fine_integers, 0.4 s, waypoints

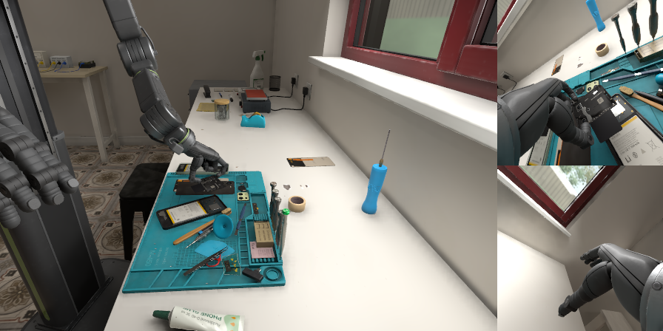R 430 -406 1048, 54 -8 -84, 83 -12 54, 81, tips 13 -10 103, 18 89 104, 3 90 105, -11 90 102, -24 88 86. L 408 52 809, 5 -4 -100, -75 -66 -1, 28, tips 12 -11 92, 13 -66 90, 5 -38 53, -9 -36 47, -18 -35 42. Base. Camera 638 -551 1180, -18 87 -45, 98 21 2
43017,-40582,104797,20101,17412,5154,8060,1256,-1038,10328,1775,8902,10426,331,8964,10527,-1055,8992,10217,-2364,8786,8575,40774,5234,80899,28499,-12894,949,2827,1234,-1081,9180,1331,-6581,9045,526,-3756,5267,-861,-3581,4663,-1837,-3537,4249,0,0,0

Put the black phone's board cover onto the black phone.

42985,-40545,104834,20082,17409,5165,8060,1252,-1034,10329,1776,8898,10428,330,8961,10529,-1056,8989,10218,-2364,8784,8576,41155,3333,77827,28629,-12748,449,1276,1290,-2059,9017,1493,-5648,8853,528,-3758,5259,-892,-3518,4736,-1802,-3538,4236,-11,-4,-1
